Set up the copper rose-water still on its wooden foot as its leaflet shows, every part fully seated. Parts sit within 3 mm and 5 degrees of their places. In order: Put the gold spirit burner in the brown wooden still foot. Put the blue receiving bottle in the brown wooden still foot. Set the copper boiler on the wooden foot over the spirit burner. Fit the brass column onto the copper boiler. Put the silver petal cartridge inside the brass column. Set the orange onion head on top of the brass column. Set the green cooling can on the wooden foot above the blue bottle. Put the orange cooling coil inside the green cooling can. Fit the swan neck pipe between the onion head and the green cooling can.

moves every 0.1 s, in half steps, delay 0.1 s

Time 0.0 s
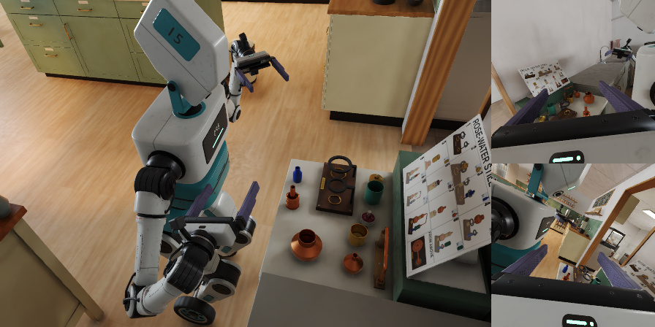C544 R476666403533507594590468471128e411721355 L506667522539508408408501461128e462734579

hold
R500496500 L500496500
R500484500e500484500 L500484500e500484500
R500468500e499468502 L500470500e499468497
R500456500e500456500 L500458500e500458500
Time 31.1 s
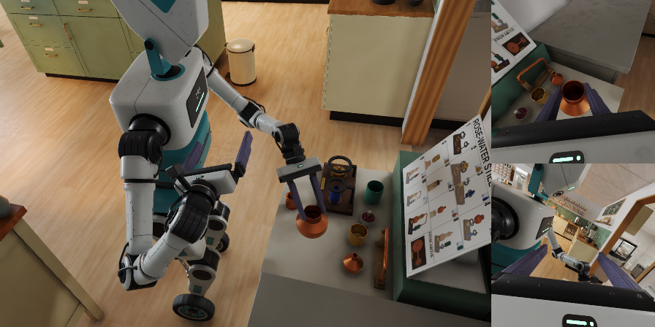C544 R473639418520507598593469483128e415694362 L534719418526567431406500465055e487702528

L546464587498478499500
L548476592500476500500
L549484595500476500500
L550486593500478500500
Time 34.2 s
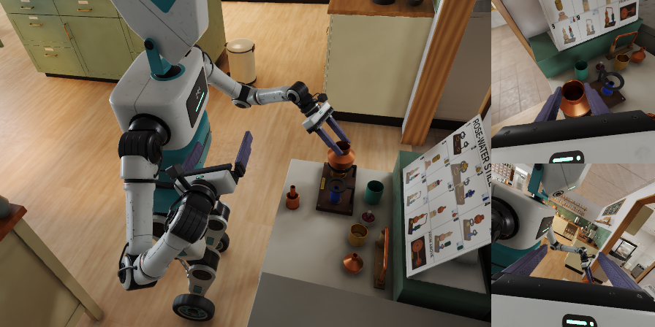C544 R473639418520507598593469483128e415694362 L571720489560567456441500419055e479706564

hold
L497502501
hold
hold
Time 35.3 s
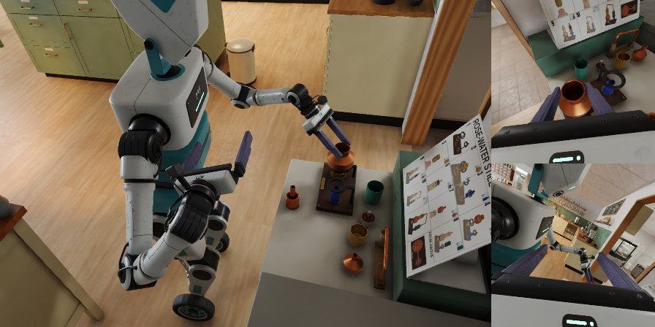C544 R473639418520507598593469483128e415694362 L571722489560567456441500419076e478706565

hold
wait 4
L500502500
hold
hold
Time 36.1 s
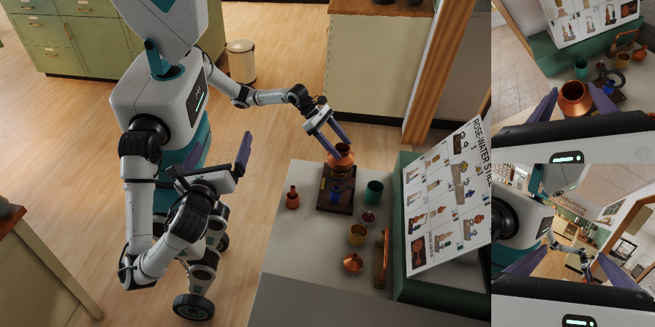C544 R473639418520507598593469483128e415694362 L571722489560567456441500419076e478707565

hold
R514518498498504504460 L487486509
R532538497498510505460 L474472519
R548558495496516509460 L464472526
R562574495494520513500 L461480528499500502500
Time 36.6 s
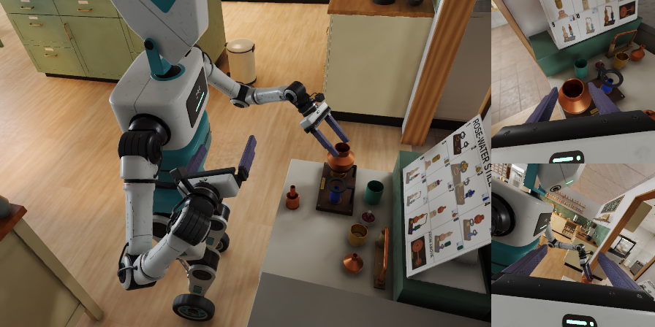C544 R477644417525509596593471479120e413697364 L567719492560567456441500419076e476706569

R569582494493524515477 L456494530501502503500
R571584495493526515500 L449508534503504503500
R572586495493526516500 L436524544502504505500
R572588495492528518500 L424532551504504506500
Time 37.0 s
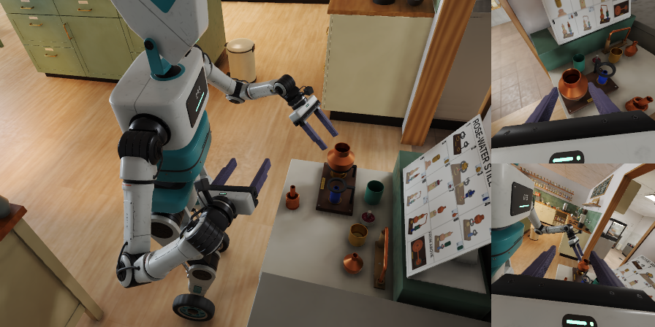C544 R490660416538515591591479466086e410700367 L558718498559568456440500420076e471706575

R572586497490530517500 L421536552505504504500
R572586497490530517500 L428534547505504504500
R573586498492530518500 L447528535
R573586498492532518500 L468522523
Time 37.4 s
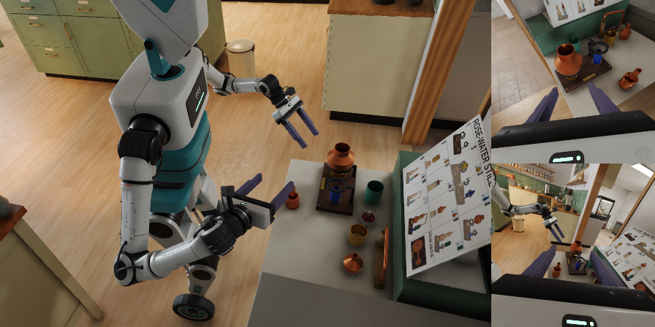C544 R508682416555528579584489446086e408702369 L540726510555571456438500422076e453703591

R571584499492532518500 L483512512501500503500
R568580500492532518500
R566578499492532518500
R564576500492532518500
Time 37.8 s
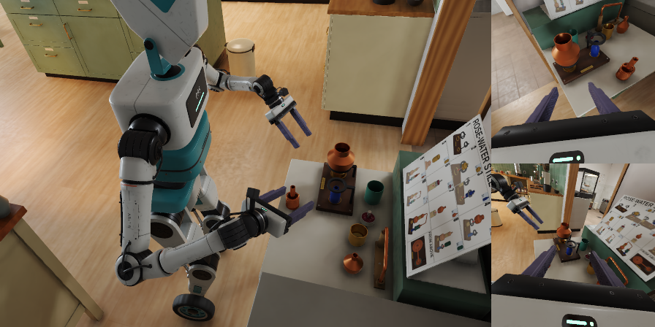C544 R524700416566540563570496429086e411703370 L537728512554572457438500422076e451702593

R563576502491532520500e540520518
R564576500491532520500e550528531
R564578500492532518500
R564578500492532518500
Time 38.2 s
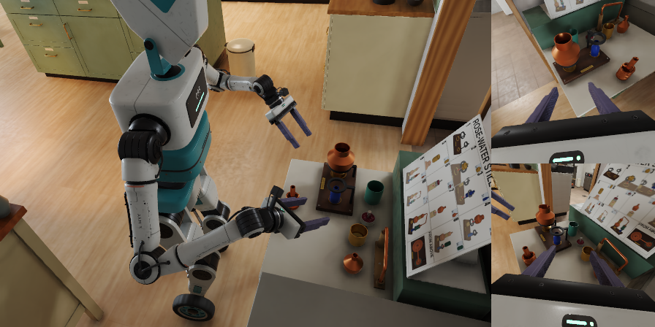C544 R537717416572554544552500415086e421708376 L537728512554572457438500422076e451702593

R570574501492532518500
R576568502492532518500
R579558501493528516500
R579544501494524513500
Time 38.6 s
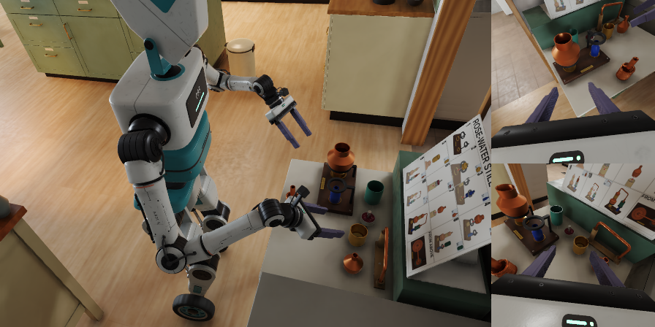C544 R551732416572564527534501406086e432712385 L537728512554572457438500422076e451702593

R562528499496518509500
R542516499498512505500
R521506498498506504500
hold
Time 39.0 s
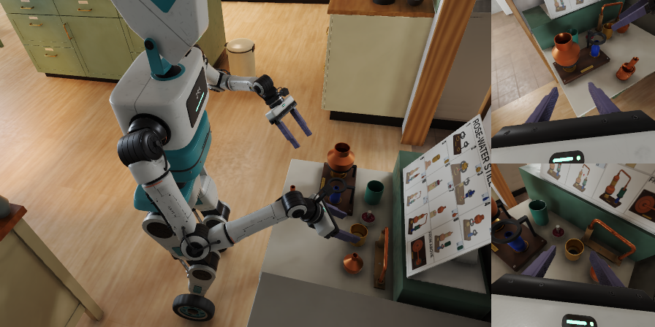C544 R564739416569570515521500402086e446712393 L537728512554572457438500422076e451702593

hold
R500500500
R503502499
R513518501
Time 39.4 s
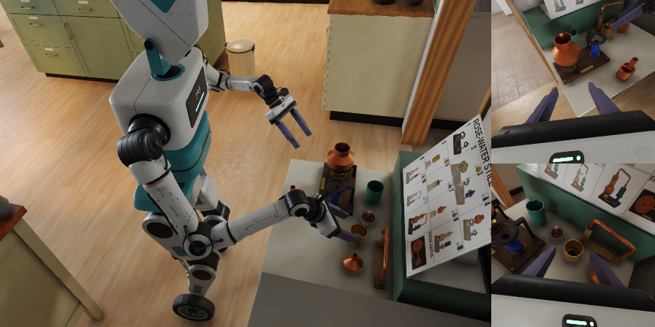C544 R565739416569571514521500402086e447712394 L537728512554572457438500422076e451702593

R524534504
R532542506
R534544507
R528538506
